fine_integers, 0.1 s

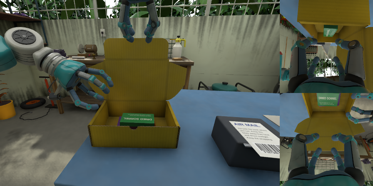R 532 2 294, 42 -3 -90, 67 69 29, 48, tips 0 -33 123, 27 0 122, 0 28 122, -28 0 122. L 500 108 137, -1 -81 -59, 69 43 -59, 64, tips 0 39 123, 39 0 123, 0 -39 123, -38 0 123. Base. Head 0 22. Camera 170 0 275, 93 0 -38, 0 -100 0
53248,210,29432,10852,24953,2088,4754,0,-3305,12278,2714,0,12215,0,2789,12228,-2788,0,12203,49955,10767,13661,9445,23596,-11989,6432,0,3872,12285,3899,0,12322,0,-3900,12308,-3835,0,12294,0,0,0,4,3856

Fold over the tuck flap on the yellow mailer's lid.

57753,1100,30549,10816,24929,2119,3740,0,-2915,12249,2555,0,12151,0,2646,12165,-2627,0,12131,49991,10579,12550,9610,23517,-11931,6444,0,3877,12283,3908,0,12315,0,-3907,12303,-3846,0,12290,2,-1,1,3,3856
